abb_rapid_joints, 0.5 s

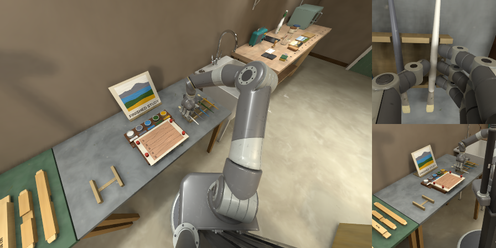R joints 17 51 43 92 -53 64 -112, 631 149 43, -5 6 -100, -67 74 8, 9, tips 0 -18 176, 30 14 179, 0 14 179, -30 14 179. Torso joints 769. Base. Camera 13 158 778, 58 1 -81, 2 -100 0
MoveAbsJ [16.9,51.2,43.3,91.6,-53.1,63.9,-112.1], vmax, fine, tool0;
g_MoveTo 9.4;
Set_thumb [0.0,-18.3,176.4];
Set_index [30.3,14.3,178.8];
Set_middle [0.0,14.3,178.6];
Set_ring [-30.3,14.0,178.7];
Set_torso [768.7];
Set_base [0.0,0.0,0.0];

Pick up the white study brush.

MoveAbsJ [17.3,49.1,44.5,91.3,-51.9,66.8,-113.8], vmax, fine, tool0;
g_MoveTo 0.0;
Set_thumb [0.0,24.1,149.6];
Set_index [30.3,-9.1,166.6];
Set_middle [0.0,-9.0,166.4];
Set_ring [-30.3,-9.3,166.5];
